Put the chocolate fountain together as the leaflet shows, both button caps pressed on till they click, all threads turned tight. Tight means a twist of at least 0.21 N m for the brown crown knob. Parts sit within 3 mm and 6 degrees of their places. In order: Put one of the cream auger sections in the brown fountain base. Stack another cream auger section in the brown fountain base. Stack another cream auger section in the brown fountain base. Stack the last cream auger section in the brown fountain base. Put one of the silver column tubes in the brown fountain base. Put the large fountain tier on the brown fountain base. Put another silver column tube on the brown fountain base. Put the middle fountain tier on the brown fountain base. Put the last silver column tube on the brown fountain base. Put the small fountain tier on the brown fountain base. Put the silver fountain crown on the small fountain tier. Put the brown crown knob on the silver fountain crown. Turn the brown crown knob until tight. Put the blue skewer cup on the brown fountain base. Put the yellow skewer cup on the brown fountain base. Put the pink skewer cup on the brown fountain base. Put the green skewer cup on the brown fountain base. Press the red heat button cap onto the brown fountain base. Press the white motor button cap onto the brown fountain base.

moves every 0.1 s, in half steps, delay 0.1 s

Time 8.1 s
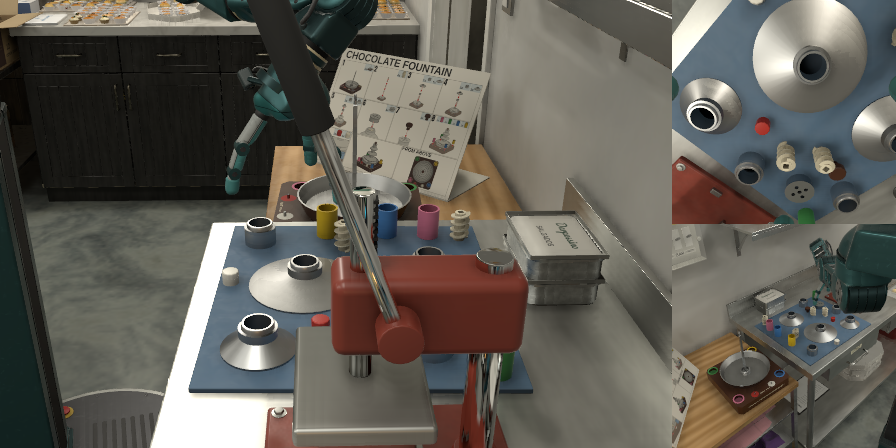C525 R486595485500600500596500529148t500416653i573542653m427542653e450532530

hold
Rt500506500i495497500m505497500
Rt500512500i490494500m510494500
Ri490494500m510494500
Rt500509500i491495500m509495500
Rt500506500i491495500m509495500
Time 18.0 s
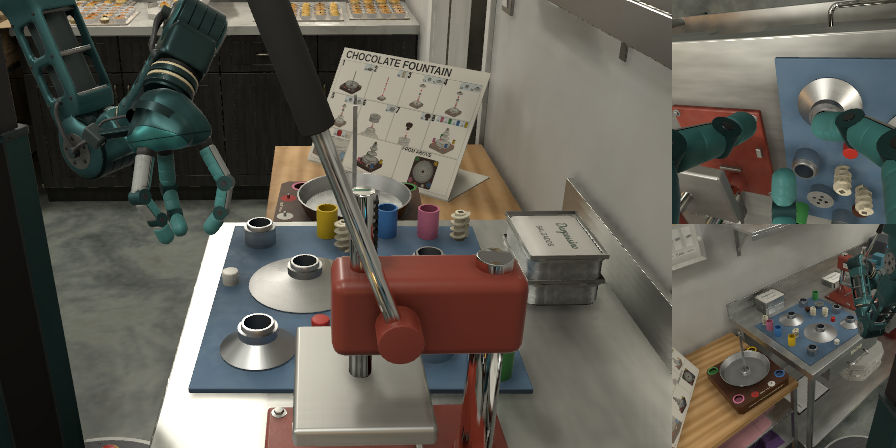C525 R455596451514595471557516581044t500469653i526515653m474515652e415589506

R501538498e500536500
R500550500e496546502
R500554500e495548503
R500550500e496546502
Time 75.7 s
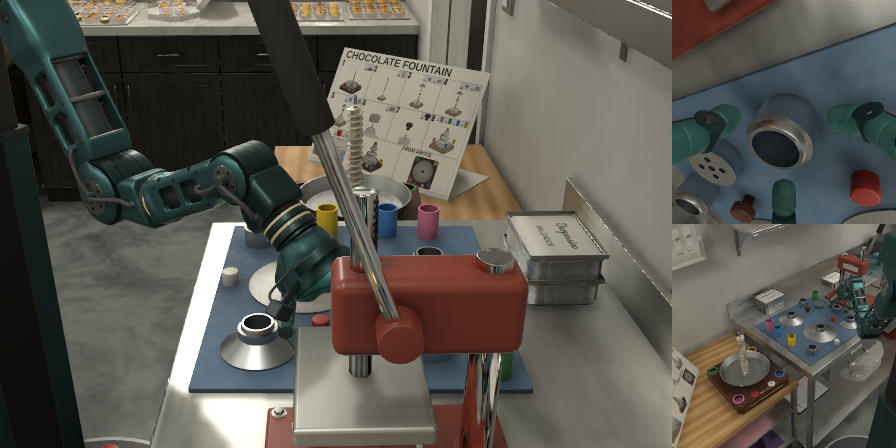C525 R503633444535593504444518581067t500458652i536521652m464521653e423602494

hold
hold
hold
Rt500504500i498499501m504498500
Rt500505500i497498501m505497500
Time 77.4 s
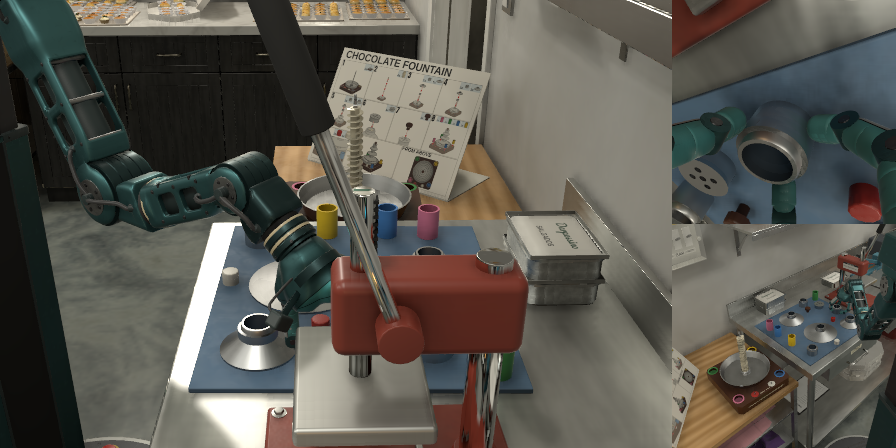C525 R503636444535593504444518581050t500462653i523513653m468518652e422603495

Rt500505499i495497498m506497499
Rt500509498i491495496m510494498
R502496501t500510497i490494495m511494497
R502482501
R501470511
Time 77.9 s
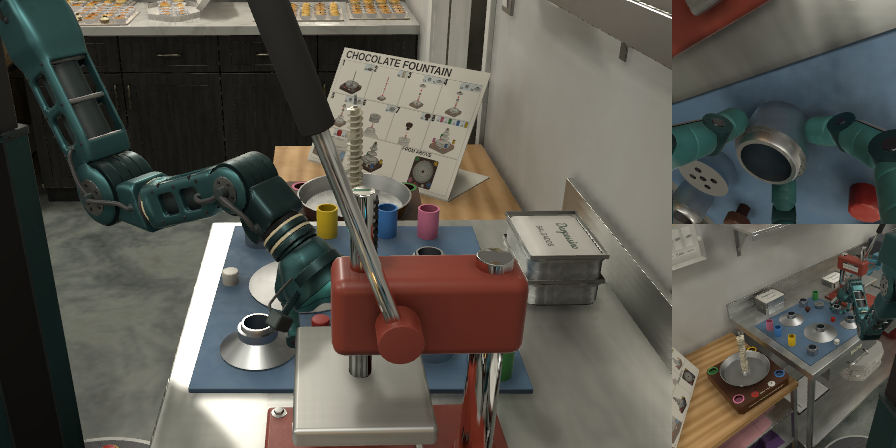C525 R503635445535593504444518581046t500464652i520512652m470517652e422603495

R501466533i492495497
R500468561
R502466586500498500500
R505466602500494500500
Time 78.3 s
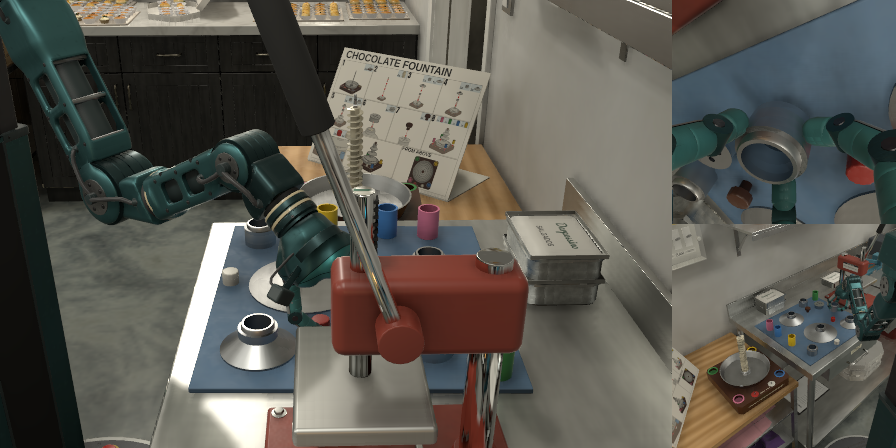C525 R503629451536593504444518581046t500464652i520512652m470517652e422603498

R505468607500492500500
R504470606502490501500
R504470606502490501500
R504470606502490501500
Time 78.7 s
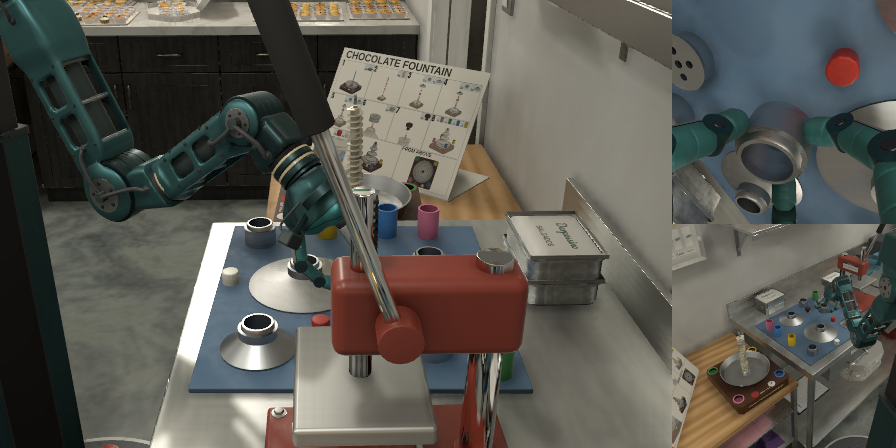C525 R504622475536593506439518577046t500464652i520512652m470517652e422606508

R503470608502490501500
R503468608502490501500
R504468609500490500500
R505468607500490500500
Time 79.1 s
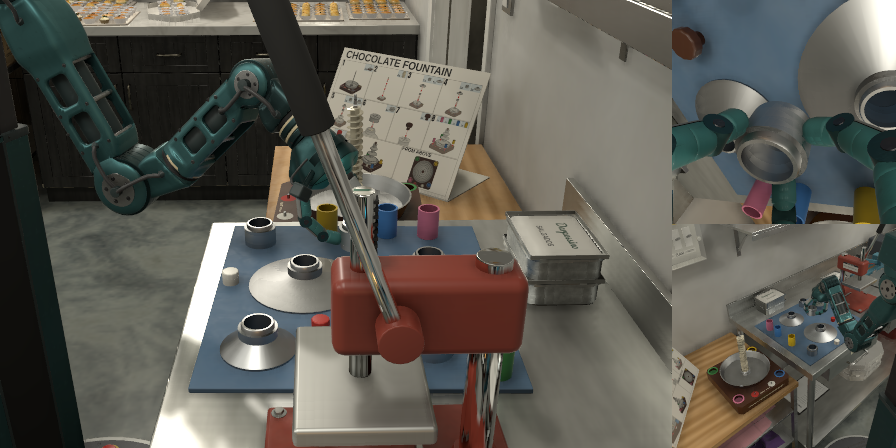C525 R505616495535593508435518573046t500464652i520512652m470517652e423607514

R504470606502490501500
R504470606503490500500
R504468606503488500500
R502466605500488500500
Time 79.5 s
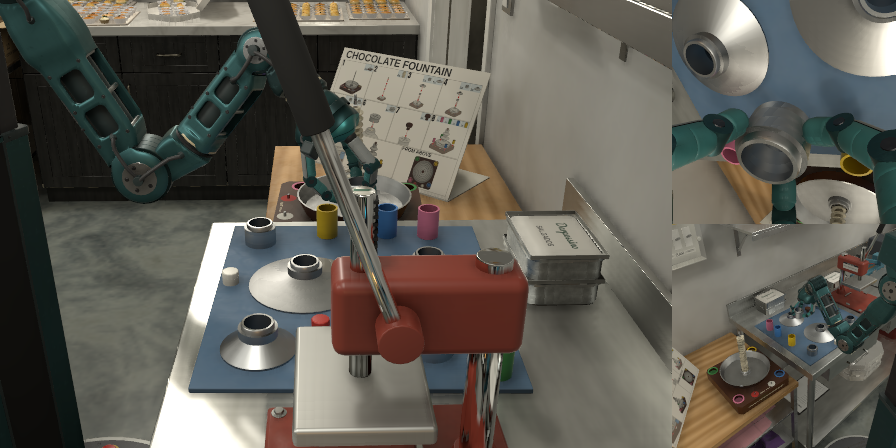C525 R506610518534593511430518569046t500464652i520512652m470517652e426605522

R501466606500490500500i493495497m510493496
R503468608502490501500
R503468608502490501500
R502466605500490500500
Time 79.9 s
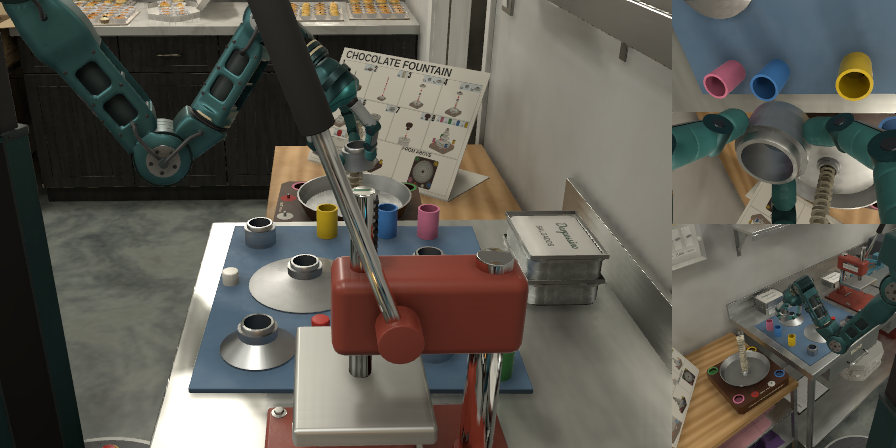C525 R506603540533593513425518563046t500464652i520512652m470517652e431602532

R501464606500492500500
R500464605500492500500
R500464605500490500500
R500464605500490500500i493495497m509493497
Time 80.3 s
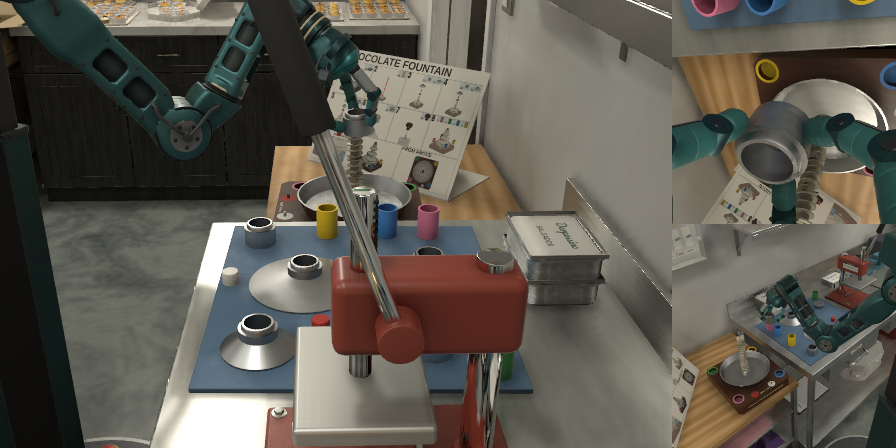C525 R507596562532593515421518559046t500464652i520512652m470517652e436596545

R500464605501492498500i493495497m509493497
R500470605501492498500i493495497m509493497
R499480602500492500500i493495497m509493497
R500490589500494500500i493495497m509493497
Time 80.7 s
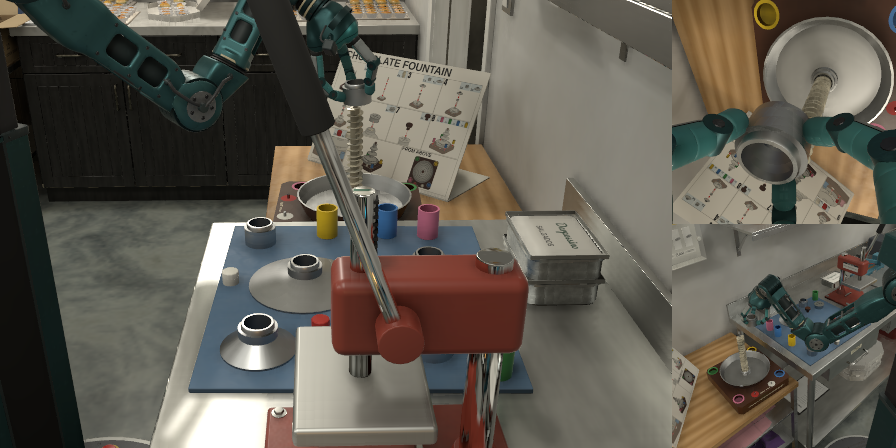C525 R507589584532593517417518553046t500464652i520512652m470517652e438587558

R499504560i494495497m509493497
R498518533503498500500i494495497m509493497
R501530511i494495497m509493496
R502532501i494495497m509493496
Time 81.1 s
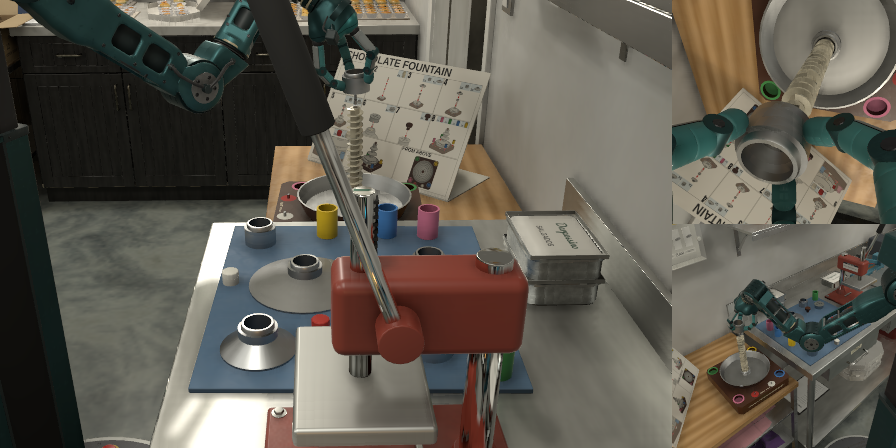C525 R506590599531594518416518551046t500464652i520512652m470517652e437584564

R500520497i494495497m509493496
R498508499i494495497m509493497
Ri494495497m509493497
Ri494495497m509493497
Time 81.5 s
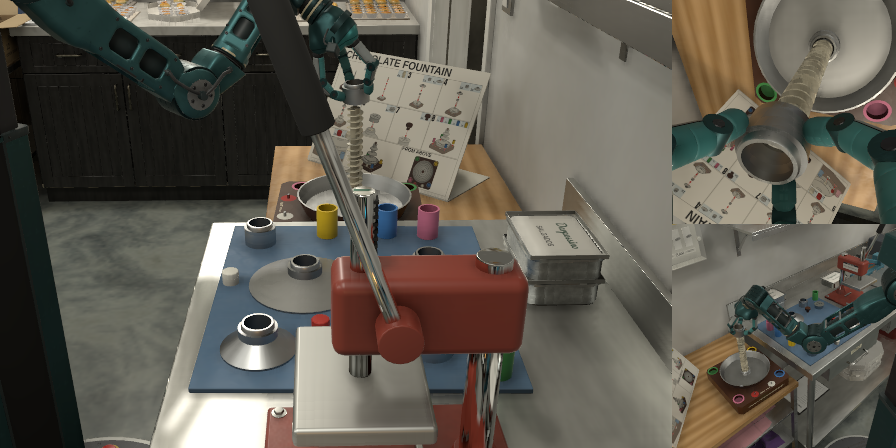C525 R506594599531593518416518551046t500464652i520512652m470517652e436586563

R500500500499500502500i494495497m509493497
R500506500493500508500i494495497m509493497
R500510500491500511500i494495497m509492497
R500514500495500509500i494495497m509492497
